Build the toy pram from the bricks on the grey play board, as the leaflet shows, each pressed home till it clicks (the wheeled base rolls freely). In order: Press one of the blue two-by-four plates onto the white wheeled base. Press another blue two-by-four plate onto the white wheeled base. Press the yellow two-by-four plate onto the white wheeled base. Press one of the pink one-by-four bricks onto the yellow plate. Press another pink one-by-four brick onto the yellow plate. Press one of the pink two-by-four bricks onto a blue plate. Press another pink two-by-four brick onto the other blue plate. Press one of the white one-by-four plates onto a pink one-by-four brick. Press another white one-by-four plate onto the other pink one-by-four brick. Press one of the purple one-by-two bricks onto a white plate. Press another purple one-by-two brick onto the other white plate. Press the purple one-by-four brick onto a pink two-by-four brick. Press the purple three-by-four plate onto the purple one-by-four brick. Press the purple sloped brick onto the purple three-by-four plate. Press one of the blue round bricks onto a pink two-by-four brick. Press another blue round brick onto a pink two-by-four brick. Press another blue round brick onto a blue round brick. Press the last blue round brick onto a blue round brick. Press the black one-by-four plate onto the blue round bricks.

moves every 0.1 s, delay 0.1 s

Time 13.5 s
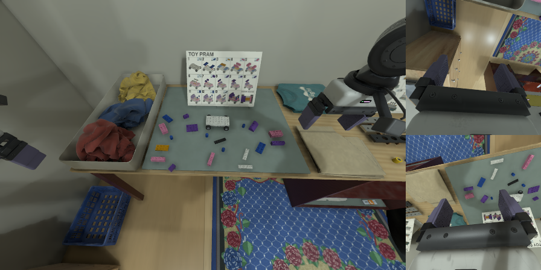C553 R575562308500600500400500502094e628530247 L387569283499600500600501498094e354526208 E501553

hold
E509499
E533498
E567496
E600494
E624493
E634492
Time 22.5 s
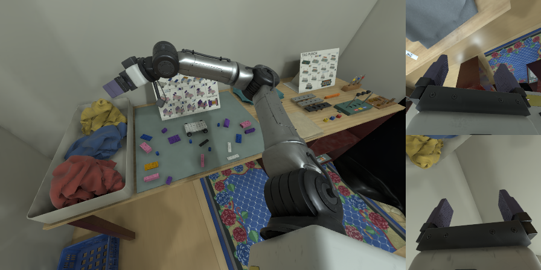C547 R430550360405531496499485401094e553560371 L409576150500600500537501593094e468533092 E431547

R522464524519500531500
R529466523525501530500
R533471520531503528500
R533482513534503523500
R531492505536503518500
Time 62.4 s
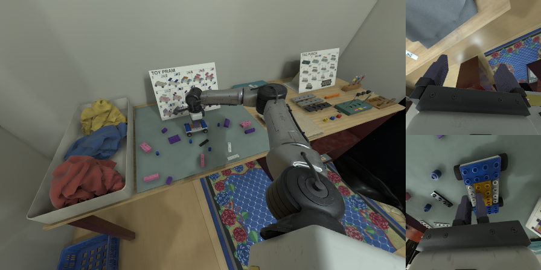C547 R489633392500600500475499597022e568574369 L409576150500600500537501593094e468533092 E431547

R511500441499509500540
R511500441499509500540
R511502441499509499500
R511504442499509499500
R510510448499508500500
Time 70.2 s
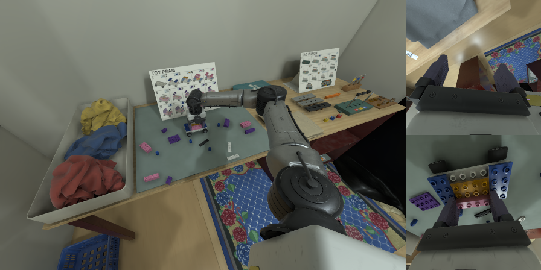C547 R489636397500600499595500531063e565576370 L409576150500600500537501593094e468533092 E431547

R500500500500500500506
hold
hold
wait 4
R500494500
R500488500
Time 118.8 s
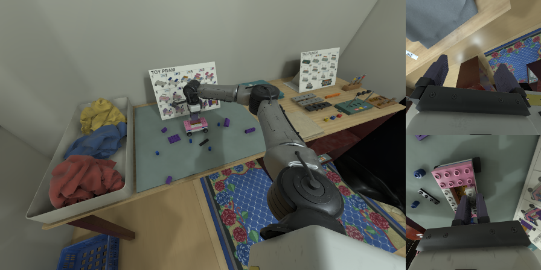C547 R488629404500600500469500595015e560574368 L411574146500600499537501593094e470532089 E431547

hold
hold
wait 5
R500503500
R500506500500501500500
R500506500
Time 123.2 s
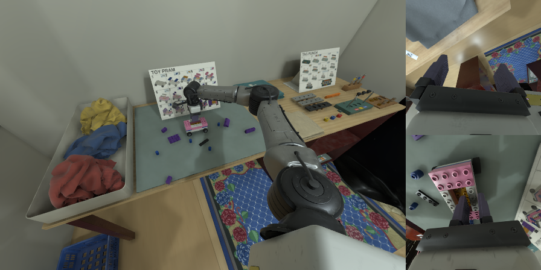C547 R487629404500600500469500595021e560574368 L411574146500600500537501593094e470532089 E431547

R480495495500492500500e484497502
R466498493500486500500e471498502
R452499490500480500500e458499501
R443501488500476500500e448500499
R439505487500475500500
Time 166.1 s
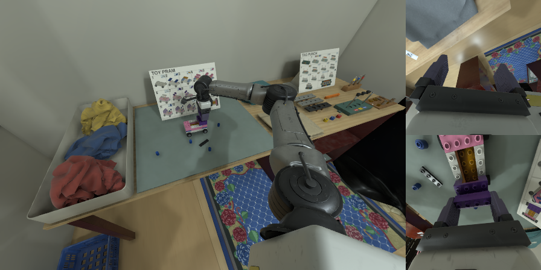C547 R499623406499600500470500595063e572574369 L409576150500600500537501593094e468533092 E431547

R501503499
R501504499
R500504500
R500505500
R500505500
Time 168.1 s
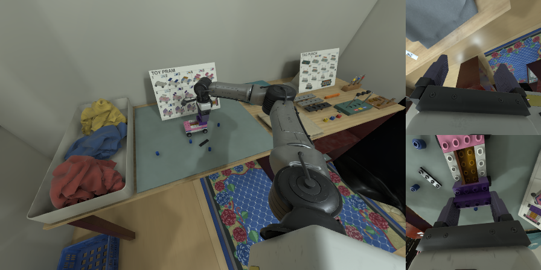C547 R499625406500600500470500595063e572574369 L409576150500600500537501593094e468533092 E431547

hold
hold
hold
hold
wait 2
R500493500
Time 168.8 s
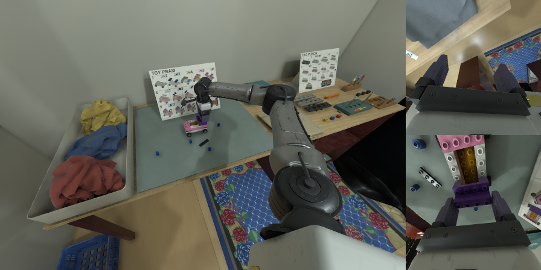C547 R499625406500600500470500595069e572574369 L409576150500600500537501593094e468533092 E431547

R500486500
R500483500
R499485498500502500500
R494491490500508500500
R488497480500515500460
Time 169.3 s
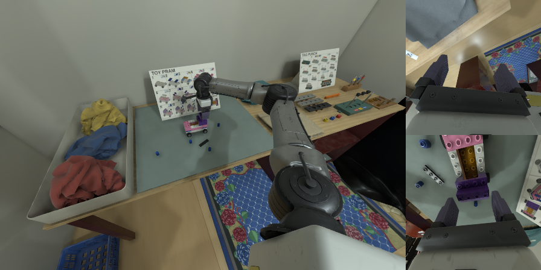C547 R499618405499600500473500596069e572573369 L409576150500600500537501593094e468533092 E431547

R479501465500525500500
R472502454500533500500
R469507450500536500500
R472515454499534500500e481501504 Le500500500
R480526467499526500500
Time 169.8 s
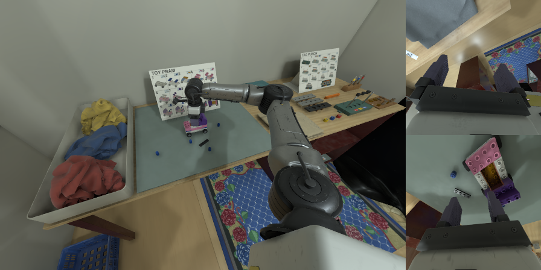C547 R486620384500600501523499597045e566574370 L409576150500600499537501593094e468533092 E431547

R488534480500516500500
R495539491
R498535496499502500500
R500525500
R501514501
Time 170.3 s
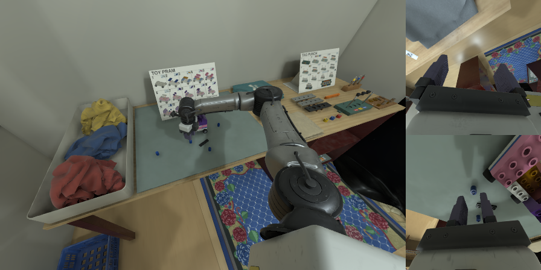C547 R481637377500600500543500590029e561577371 L409576150500600499537501593094e468533092 E431547

R500505501
hold
R500500500
hold
hold
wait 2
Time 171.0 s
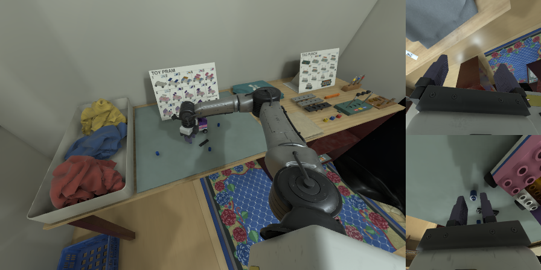C547 R482640377500600500543500590029e561577371 L409576150500600500537501593094e468533092 E431547

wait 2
R500505500
R500510500
R500512500
R500512500
R500509500
R500506499
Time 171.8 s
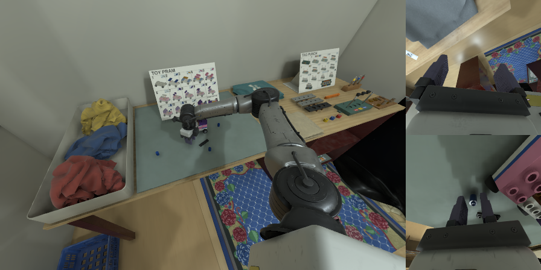C547 R482645377500600500543500590029e560579371 L409576150500600500537501593094e468533092 E431547

R500503500
hold
hold
R500500500500500500479
hold
hold
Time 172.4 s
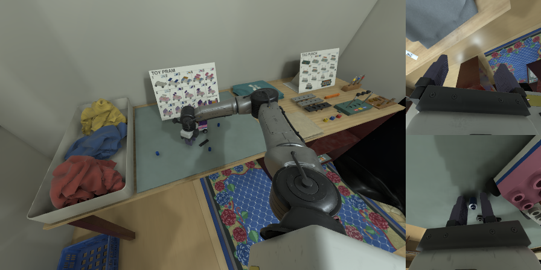C547 R482646377500600500543500590029e560579371 L409576150500600500537501593094e468533092 E431547

hold
hold
hold
hold
hold
R500493500
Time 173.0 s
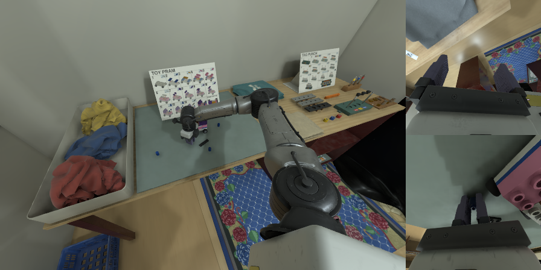C547 R482646377500600500543500590014e560579371 L409576150500600500537501593094e468533092 E431547

R500485500
R499471503500502500500
R497462507500504500500
R493464518500510500500
R489474528500515499500
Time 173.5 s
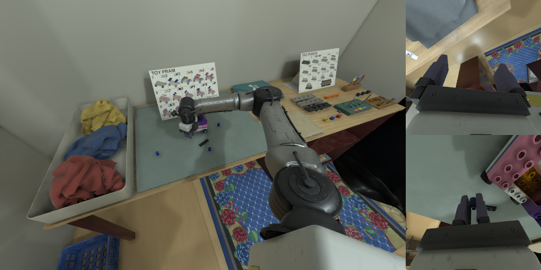C547 R480632380500600500549500587014e561576371 L409576150500600500537501593094e468533092 E431547

R487488531500517499500
R488498528501516500500
R493504518501511500500e490499501
R497504509500505500500e494497501
hold
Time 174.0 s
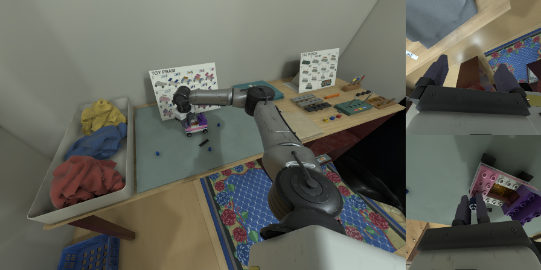C547 R476629392501600499567500574014e554576372 L410576149500600499537501593094e468533092 E431547

R500501501
hold
hold
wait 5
R500501500
R500503500
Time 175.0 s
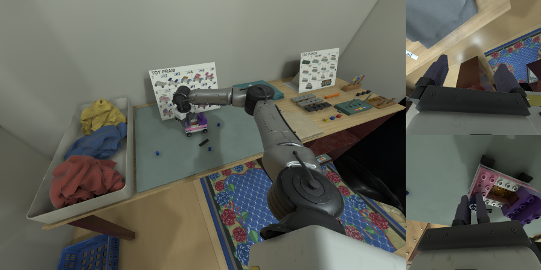C547 R476629392500600499567500574014e554576372 L409576150500600500537501593094e468533092 E431547

R500504500
R500504500
R500503500
R500504500
R501506500
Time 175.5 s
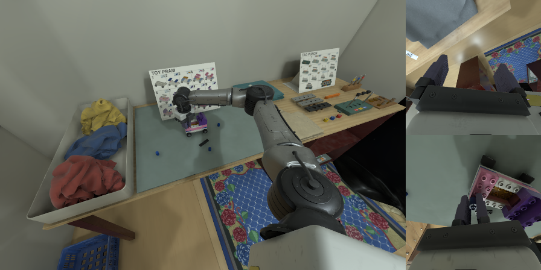C547 R476630392500600499567500574015e554576372 L409576150500600500537501593094e468533092 E431547

R501507500
hold
hold
R501506500
R501504500
hold
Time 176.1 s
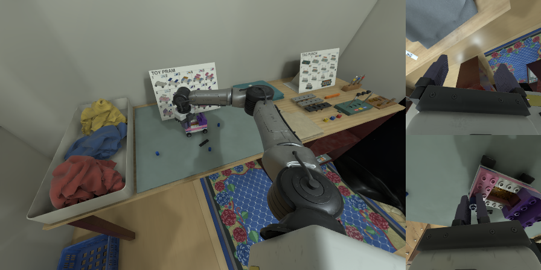C547 R475630392500600499567500574015e554576371 L409576150500600500537500593094e468533092 E431547

hold
R501500500
R500497500
R499496500
R499497500
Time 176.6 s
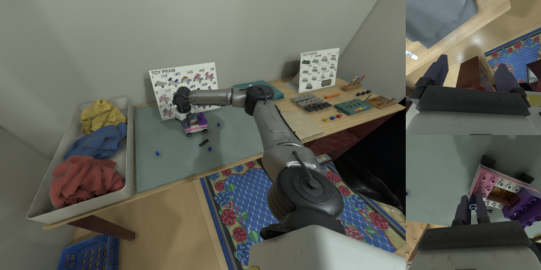C547 R476630392501600499567500574015e554576372 L410576149500600500537501593094e468533092 E431547

hold
R500499500
hold
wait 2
R501501500499500499500
R502502500499500498500
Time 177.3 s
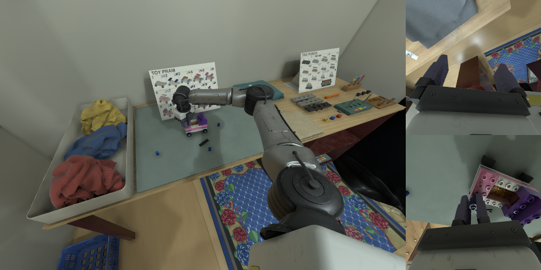C547 R475629392501600499567500574015e554576372 L409576150500600500537501593094e468533092 E431547

R501503500
R500504500
R500504500
R500504500
R500504500
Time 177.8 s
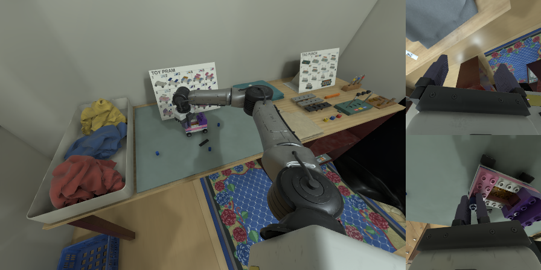C547 R476631392502600499567500574015e553576372 L409576150500600500537501593094e468533092 E431547

R500504500
hold
hold
R501501500
R501499500
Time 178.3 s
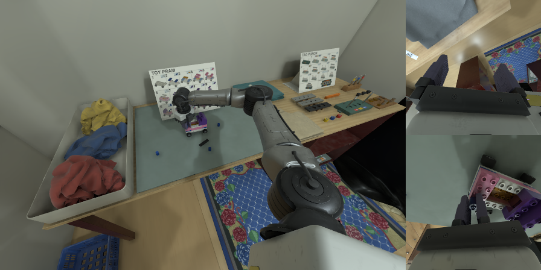C547 R476631392502600498567500574015e553576372 L409576150500600500537501593094e468533092 E431547

hold
hold
hold
R499499500500500500510
R500500500500500500506
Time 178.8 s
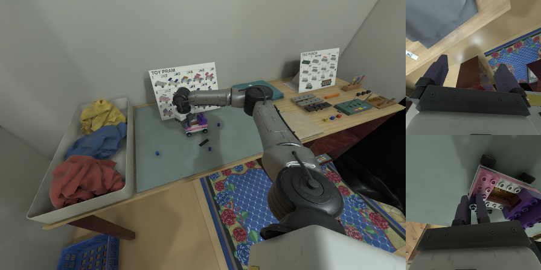C547 R476631392502600499567500574015e553576372 L409576150500600500537501593094e468533092 E431547

hold
R500500501
hold
hold
hold
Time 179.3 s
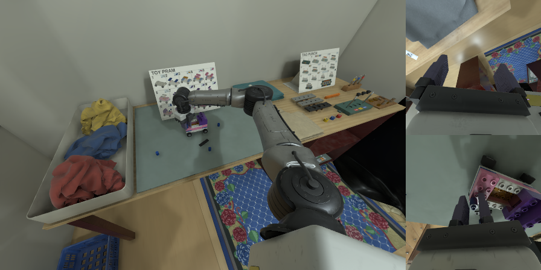C547 R476631392502600499567500574021e553576372 L409576150500600500537501593094e468533092 E431547

hold
R500493500
R500487499
R501483499
R503485497500502500507
R511491491500505500500
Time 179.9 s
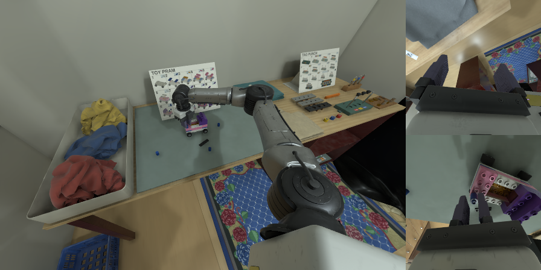C547 R476626392502600499567500574021e554575372 L409576150500600500537501593094e468533092 E431547

R520497482500509500500
R532501472500514501500
R540505464500517501500
R545514460500519500500
R545523460501520500500
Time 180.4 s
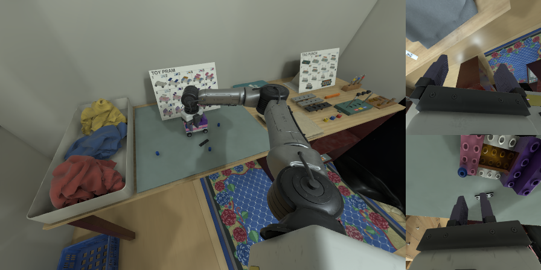C547 R491626379501600499582500557028e574574368 L410576150500600500537500593094e468533092 E431547

R540530464500518500500
R534531470500515500500
R522523480500509500500
R512513489500505500500
hold
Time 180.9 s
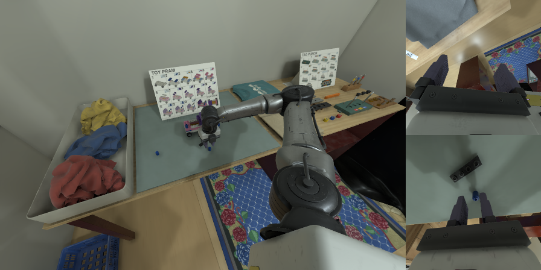C547 R507639364500600500594500535028e586572364 L410576149500600500537500593094e468533092 E431547

R501502500
hold
hold
hold
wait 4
R500505500
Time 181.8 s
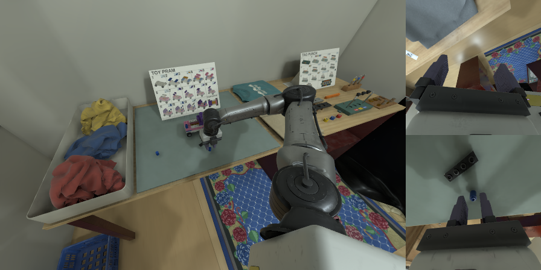C547 R508640363500600500594500534028e587572363 L409576150500600500537501593094e468533092 E431547

R500509499
R500512499
R500512500
R500509500
R500506500
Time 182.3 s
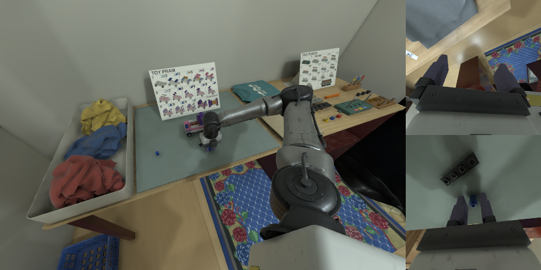C547 R508645363500600500594500534028e585572364 L409576150500600500537501593094e468533092 E431547

hold
hold
R500500500
R500500500500500500481
hold
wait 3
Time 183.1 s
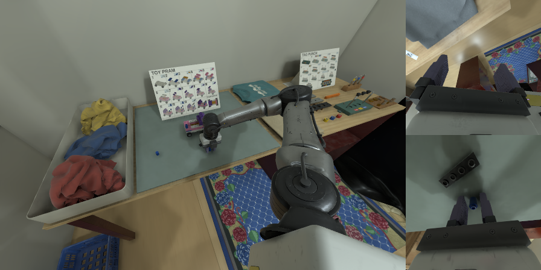C547 R508646363500600500594500534020e585573364 L409576150500600500537501593094e468533092 E431547

hold
hold
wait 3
R498493503500501500500
R493483508500503500500
R483469519500508500500
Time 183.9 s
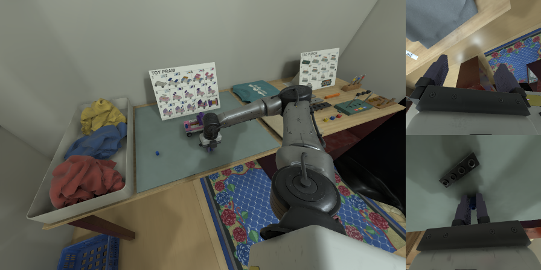C547 R507644364500600500595500533015e585572364 L409576149500600499537501593094e468533092 E431547

R474459530500512500500
R465456540500516500500
R459461546500518500500
R456476548500519500500
R457490547500519500500e450501511 Le500499500
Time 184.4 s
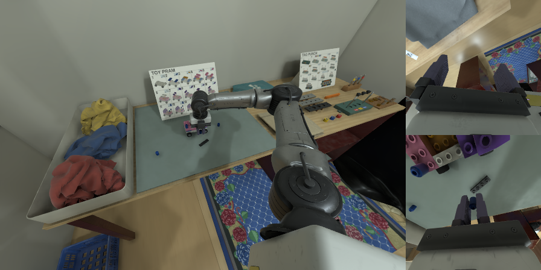C547 R491624383500600499600500507015e569574369 L409576150500600499537501593094e468533092 E431547

R460499544501518500500
R464502541501516500500
R474511530501512500500
R484517518501508500500
R494517508
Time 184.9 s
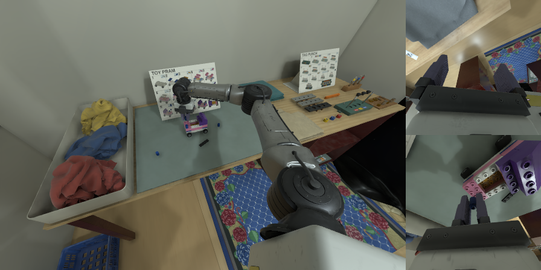C547 R473625402500600499598500480015e548576372 L409576150500600499537501593094e468533092 E431547

R499513502
hold
hold
hold
R501501500
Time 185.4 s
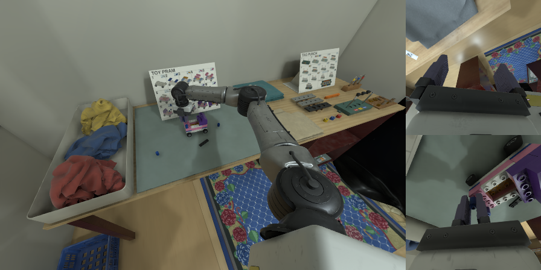C547 R472629404500600499598500478015e547577372 L409576150500600500537501593094e468533092 E431547

hold
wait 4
R500501500
R500502500501500500500
R500503500
R500504500
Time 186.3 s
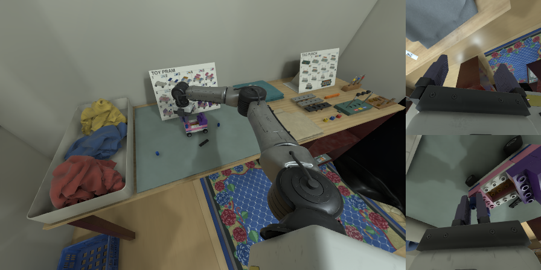C547 R473630404500600500598500478015e547577372 L409576150500600500537501593094e468533092 E431547

R500504500
R500504500
R500505500
R500505500
hold
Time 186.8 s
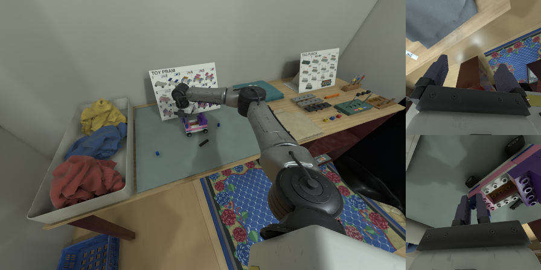C547 R472631403500600500598500478015e547577372 L409576150500600500537501593094e468533092 E431547

hold
R500502500
R500501500
hold
R501500500
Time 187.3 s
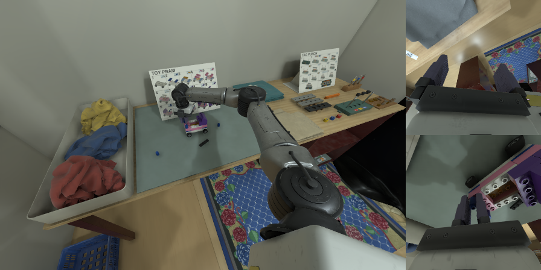C547 R472631403500600500598500478015e547577372 L409576150500600500537501593094e468533092 E431547

hold
hold
hold
hold
R500500500500500500510
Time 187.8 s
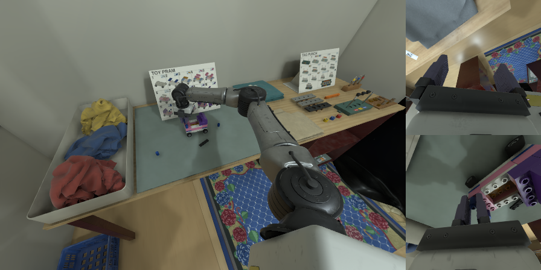C547 R473631404500600500598500478015e547577372 L409576150500600500537501593094e468533092 E431547

R500500500500500500506
hold
hold
hold
hold
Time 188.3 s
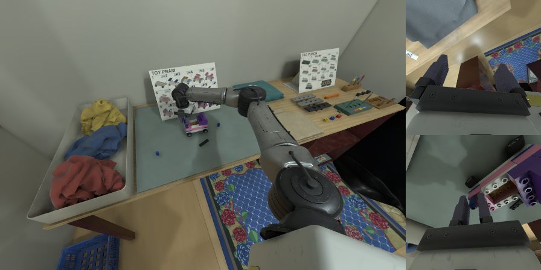C547 R473631404500600500598500478021e547577372 L409576150500600500537501593094e468533092 E431547

hold
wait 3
R500492500
R501483500
R508471501500498500500
R518467503500494500507
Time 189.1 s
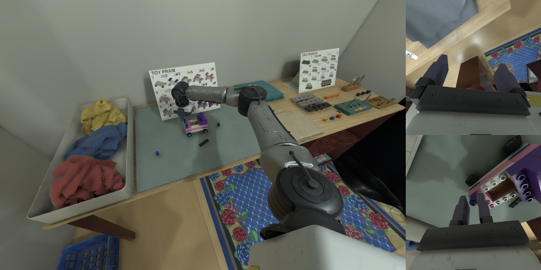C547 R473627404500600500598500478021e549576372 L409576150500600500537501593094e468533092 E431547

R536476506500489500500
R552490508500484500500
R563499508499481500500
R566501509499479500500
R566506510500479500500
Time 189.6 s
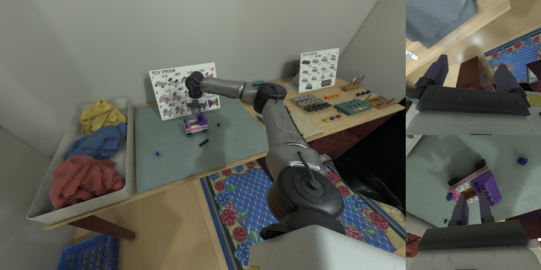C547 R497618407500600500600500504028e572573369 L410576149500600500537500593094e468533092 E431547

R562513509500480500500
R550524507500484500500
R536534505500488500500e523501491
R519539502500493499500e509503497
R507536501e500503501
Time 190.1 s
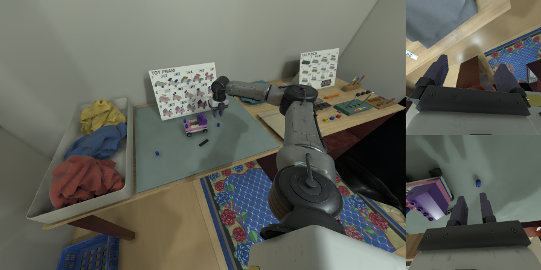C547 R523630411500600500594500533028e588572363 L409576150500600500537500593094e468533092 E431547

R501526500e496501503
R500515500e498501502
R500506500e499500501
Re500500501
hold
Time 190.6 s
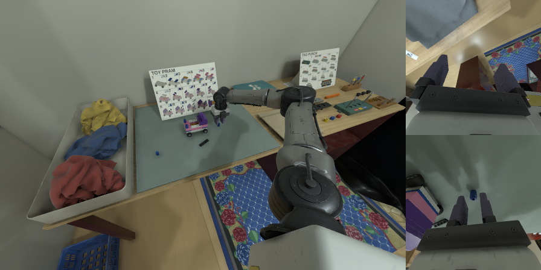C547 R524640411500600500594500534028e587573363 L410576150500600500537501593094e468532092 E431547

hold
hold
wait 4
R501505500
R500510501
R500512500
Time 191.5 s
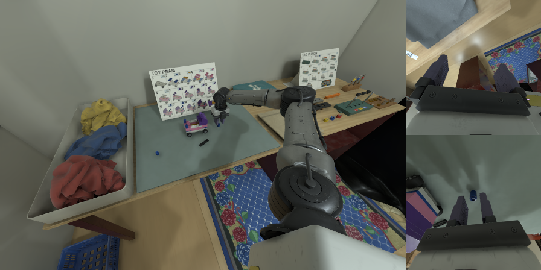C547 R524642411500600500594500534028e586573364 L409576150500600500537501593094e468533092 E431547

R500512500
R500509500
R500506500
R500503500
hold
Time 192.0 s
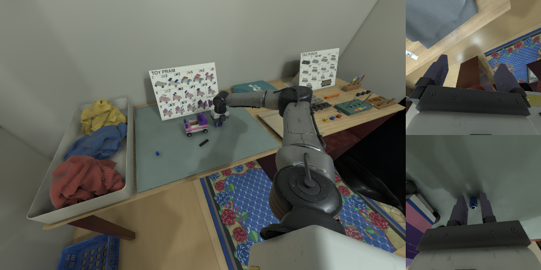C547 R524646411500600500594500534028e585573364 L409576150500600500537501593094e468533092 E431547

hold
R500500500500500500480
hold
hold
hold
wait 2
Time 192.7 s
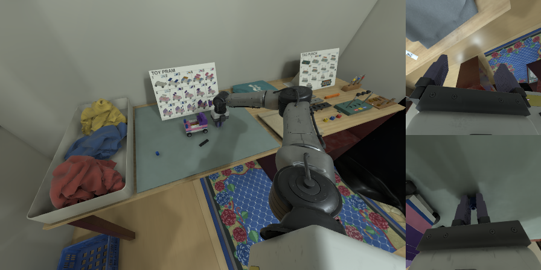C547 R524646411500600500594500534015e585573364 L409576150500600500537501593094e468533092 E431547

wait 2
R500492500
R500481500
R498467500500501500500
R494456498500502500500
R481450493500506500500
